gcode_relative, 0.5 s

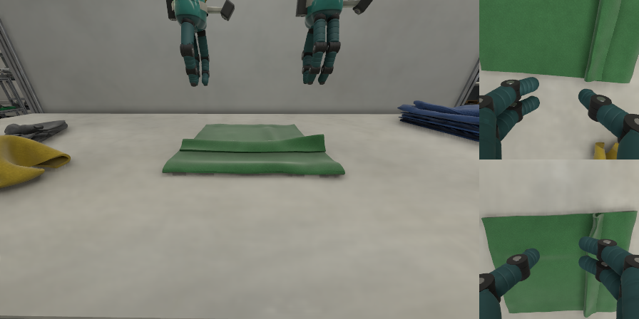R 592 -152 952, 0 -1 -100, -100 4 0, 42, tips 0 -30 146, 12 29 147, -12 29 147. L 601 94 948, 0 0 -100, -100 1 0, 42, tips 0 30 146, 12 -30 147, -12 -29 146. Base. Head 0 25. Camera 188 0 943, 91 0 -42, 0 -100 0

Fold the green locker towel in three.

T1 G91 G1 X-32.2 Y13.4 Z-11.6 A0.0 B-1.2 C0.0 S32.3
T1 M100 (thumb) 0.0 3.8 -1.0
T1 M100 (index) 0.0 -4.4 -0.5
T1 M100 (middle) 0.0 -3.9 -0.5
T2 G91 G1 X-32.3 Y-7.2 Z-10.2 A0.0 B-1.2 C-0.7 S33.0
T2 M100 (thumb) 0.0 -4.3 -1.0
T2 M100 (index) 0.0 3.8 -0.5
T2 M100 (middle) 0.0 3.3 -0.5
